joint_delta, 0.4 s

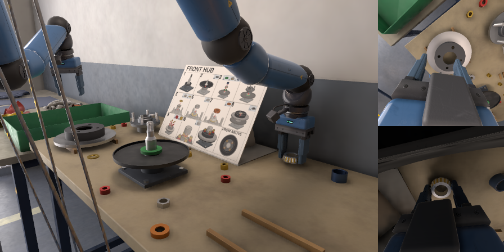R joints 18 31 46 0 -78 2, 578 -375 23, 0 1 -100, -35 -94 -1, 53. L joints 26 9 110 0 -110 0, 462 398 186, 14 7 -99, 43 -90 0, 68. Torso joints 837. Base. Camera -269 -512 341, 84 48 -26, 49 -87 -2

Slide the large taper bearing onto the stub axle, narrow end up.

R486445650500405515490 L501500500500500499500 B500500500
